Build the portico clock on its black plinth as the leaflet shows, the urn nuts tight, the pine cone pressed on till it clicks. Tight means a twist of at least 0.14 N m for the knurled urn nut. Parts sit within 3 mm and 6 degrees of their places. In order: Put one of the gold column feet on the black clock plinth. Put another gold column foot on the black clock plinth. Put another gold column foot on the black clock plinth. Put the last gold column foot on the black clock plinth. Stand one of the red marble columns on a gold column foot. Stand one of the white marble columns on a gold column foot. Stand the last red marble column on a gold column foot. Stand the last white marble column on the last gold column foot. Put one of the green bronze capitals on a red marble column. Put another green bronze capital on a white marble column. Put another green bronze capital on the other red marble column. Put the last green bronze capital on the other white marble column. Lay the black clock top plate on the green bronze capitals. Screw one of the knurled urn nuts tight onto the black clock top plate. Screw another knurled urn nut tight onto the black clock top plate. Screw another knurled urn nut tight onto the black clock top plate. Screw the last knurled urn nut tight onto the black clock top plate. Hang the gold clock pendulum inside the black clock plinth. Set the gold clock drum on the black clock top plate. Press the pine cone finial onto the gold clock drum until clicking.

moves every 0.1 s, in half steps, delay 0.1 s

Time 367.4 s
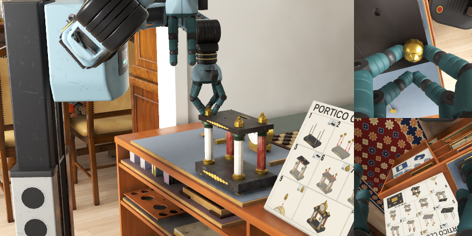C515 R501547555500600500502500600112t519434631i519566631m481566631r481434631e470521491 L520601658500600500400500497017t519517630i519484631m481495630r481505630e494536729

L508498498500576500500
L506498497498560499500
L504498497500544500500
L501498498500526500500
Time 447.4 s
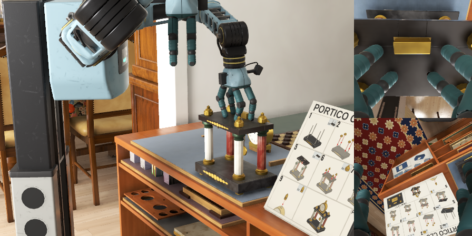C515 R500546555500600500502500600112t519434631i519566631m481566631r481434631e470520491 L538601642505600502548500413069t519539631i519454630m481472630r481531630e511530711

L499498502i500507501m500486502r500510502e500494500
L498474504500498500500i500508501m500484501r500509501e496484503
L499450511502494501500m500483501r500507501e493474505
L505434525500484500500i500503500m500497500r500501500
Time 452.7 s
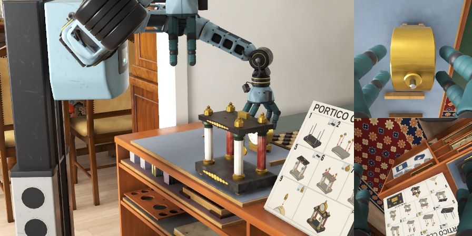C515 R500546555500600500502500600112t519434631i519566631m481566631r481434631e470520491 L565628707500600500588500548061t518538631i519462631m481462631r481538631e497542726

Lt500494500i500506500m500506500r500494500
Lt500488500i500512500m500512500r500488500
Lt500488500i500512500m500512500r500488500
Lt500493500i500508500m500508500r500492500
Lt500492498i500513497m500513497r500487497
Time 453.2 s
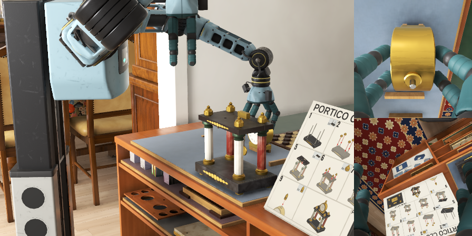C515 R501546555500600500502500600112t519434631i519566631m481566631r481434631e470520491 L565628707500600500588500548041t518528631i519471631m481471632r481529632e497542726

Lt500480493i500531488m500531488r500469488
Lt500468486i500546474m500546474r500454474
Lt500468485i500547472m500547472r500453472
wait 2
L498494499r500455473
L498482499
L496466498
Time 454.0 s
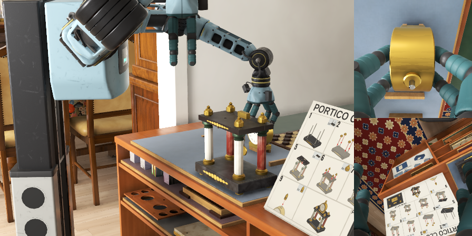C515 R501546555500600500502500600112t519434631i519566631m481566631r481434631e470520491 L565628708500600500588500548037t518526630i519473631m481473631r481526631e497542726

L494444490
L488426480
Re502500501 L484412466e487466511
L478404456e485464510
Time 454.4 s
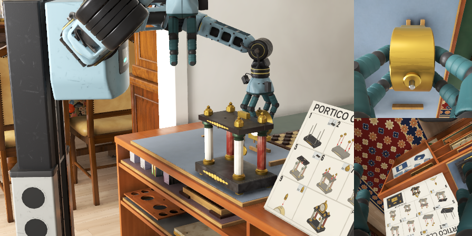C515 R501546555500600500502500600112t519434631i519566631m481566631r481434631e470520491 L564617705500600500588500548037t518526630i519473631m481473631r481526631e494538728

L474400447e486466509
L472400442e487470507
L471402436e495472502
L468404433e499470497
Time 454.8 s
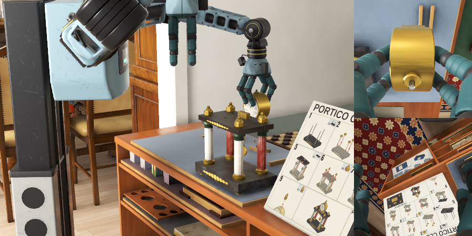C515 R501546555500600500502500600112t519434631i519566631m481566631r481434631e470520491 L559600695501600500588499548037t518526630i519473631m481473631r481526631e492532730

L466410429
L465412426
L463416421
L461420417
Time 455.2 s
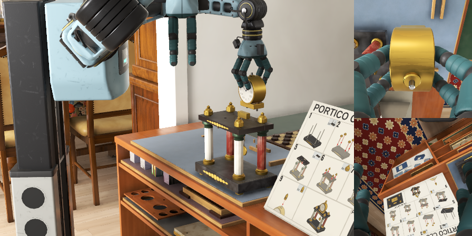C515 R501546555500600500502500600112t519434631i519566631m481566631r481434631e470520491 L554585682500600500588500548037t518526630i519473631m481473631r481526631e492527729

L458426414
L455434410
L453444406
L453454402e531464464
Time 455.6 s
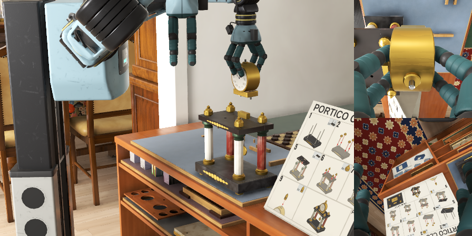C515 R501546555500600500502500600112t519434631i519566631m481566631r481434631e470520491 L546574667500600500588499548037t518526630i519473631m481473631r481526631e496522725

L452470399
L452486399
L455506407
L460522419
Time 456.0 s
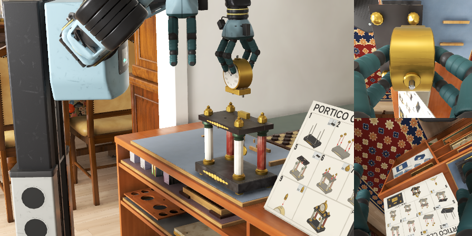C515 R501546555500600500502500600112t519434631i519566631m481566631r481434631e470520491 L539571649500600501588500548037t518526630i519473631m481473631r481526631e503517717

L468536437
L476544455
L485542474
L491536488
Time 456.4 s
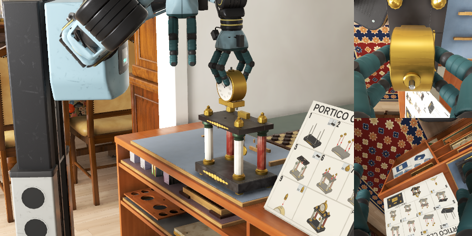C515 R501547555500600500502500600112t519434631i519566631m481566631r481434631e470520491 L535579640500600501588500548037t518526630i519473631m481473631r481526631e508519712

L494520494498500499500
hold
hold
hold
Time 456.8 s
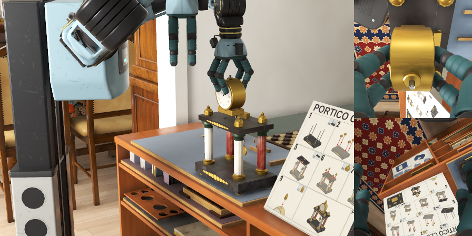C515 R501546555500600500502500600112t519434631i519566631m481566631r481434631e470520491 L534582640500600500588500548037t518526630i519473631m481473631r481526631e508520711

L497502501
L497506501498500499500
L497506501
L497504501
L496504503
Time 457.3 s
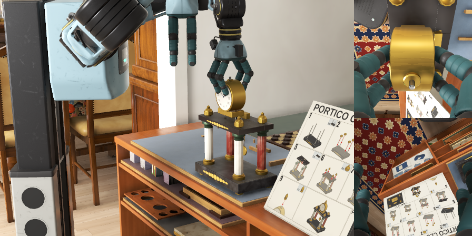C515 R501547555500600500502500600112t519434631i519566631m481566631r481434631e470520491 L534583639500600499588500548037t518526630i519473631m481473631r481526631e508521712

L497506501
L497508501
L497508501
hold
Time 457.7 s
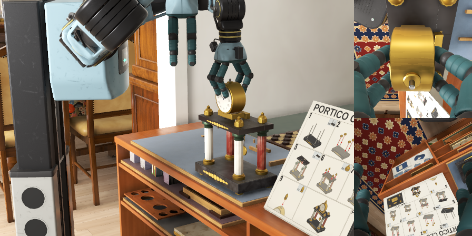C515 R501546555500600500502500600112t519434631i519566631m481566631r481434631e470520491 L534585640501600499588500548037t518526630i519473631m481473631r481526631e508521712

hold
hold
L497498501
L497502501t501470487m500547472
hold
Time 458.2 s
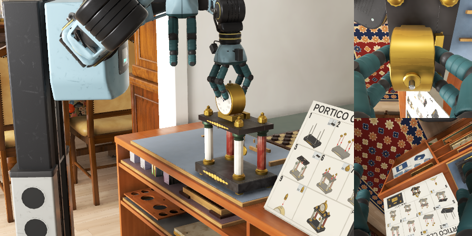C515 R501546555500600500502500600112t519434631i519566631m481566631r481434631e470520491 L534586640500600499588500548037t518526630i519473631m481473631r481526631e509522712

L497502501
hold
hold
hold
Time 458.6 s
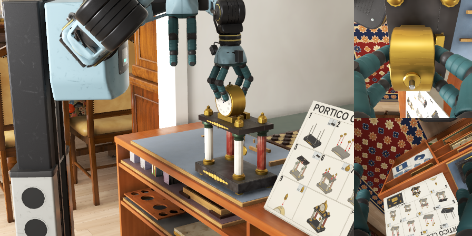C515 R501547555500600500502500600112t519434631i519566631m481566631r481434631e470520491 L534586640500600499588500548037t519526630i519473631m481473631r481526631e509522712

hold
hold
L496498503
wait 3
L497502501t500484495i500527490m500527490r500474491
Lt500499500i500499500m500499500r500499500
Lt500502500i500498500m500498500r500502500
Lt500504500i500496500m500496500r500504500
Lt500509500i500492500m500492500r500509500
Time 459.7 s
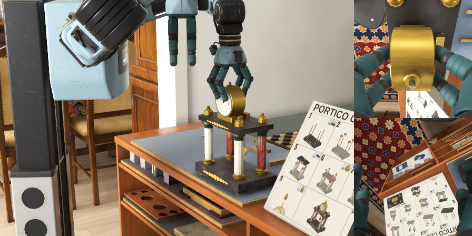C515 R500547555500600500502500600112t519434631i519566631m481566631r481434631e470520491 L534587640501600499588500548042t519528630i519470631m481471631r481529631e509522712

Lt500510501i500491500m500491500r500510500
Lt500507501i500494500m500494500r500507500
L499498502t500502501r500503500
L499484502
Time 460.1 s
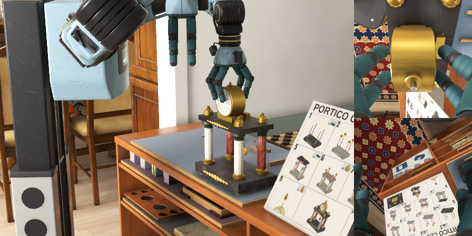C515 R500547555500600500502500600112t519434631i519566631m481566631r481434631e470520491 L534587640501600499588500548059t519538631i519463631m481463631r481537631e509522712

L499458502
L495438504e489472503
L491432513500502500500
L485444533500506500500
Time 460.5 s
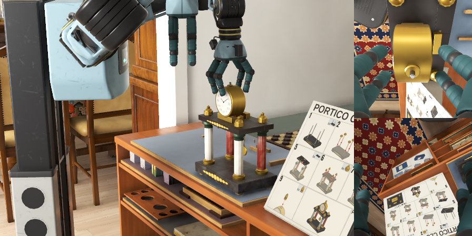C515 R501547555500600500502500600112t519434631i519566631m481566631r481434631e470520491 L534580640501600499588500548058t519537631i519463631m481463631r481537631e507518713

L476466557500508500500
L471492582500512500500
L472512603502514501500
L475530614502516501500
